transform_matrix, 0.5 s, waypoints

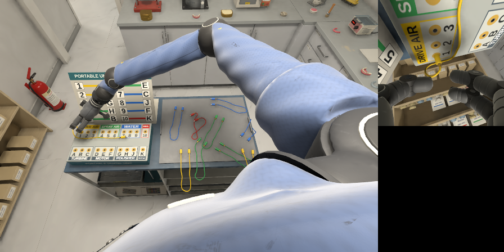R 795 265 128, 11 73 -67, -85 42 32, 25, tips 0 -24 158, 15 23 160, -15 23 160. Base. Head -25 58. Camera 121 -33 899, 47 -22 -85, -43 -90 0
matrix: -0.516 -0.849 0.112 0.795 -0.533 0.421 0.734 0.265 -0.671 0.319 -0.670 0.128; gripper: 0.025; thumb: 0.000 -0.024 0.158; index: 0.015 0.023 0.160; middle: -0.015 0.023 0.160
base: 0.000 0.000 0.000
head: -0.441 1.017

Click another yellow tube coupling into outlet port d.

matrix: -0.376 -0.926 0.042 0.719 -0.871 0.369 0.325 0.187 -0.316 0.086 -0.945 0.137; gripper: 0.024; thumb: 0.000 -0.025 0.158
head: -0.439 1.017
